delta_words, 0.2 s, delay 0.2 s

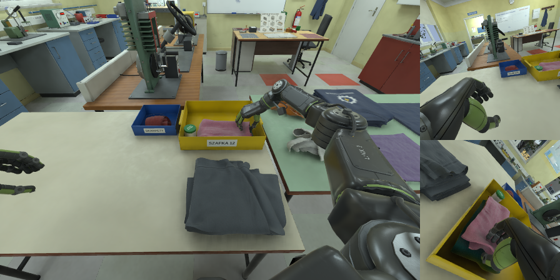R 172 475 614, -3 99 10, -100 -4 4, 31, tips 15 24 124, 21 70 126, 4 70 125, -13 70 122, -27 72 109. L -420 322 228, 39 87 31, 29 20 -93, 42, tips 15 -18 125, 21 -75 126, 4 -75 125, -13 -76 122, -28 -78 109. Base. Head -24 42. Camera 531, 0 67 74, 100 0 0

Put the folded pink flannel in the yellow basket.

R right 2 up 1 away 1 tipnear 1 tipright 3 open 13t500494500i500506500m500507500r500507500l500507500 L right 0 tipaway 0 close 1t500500500i500500500m500500500r500500500l500500500 B500500500
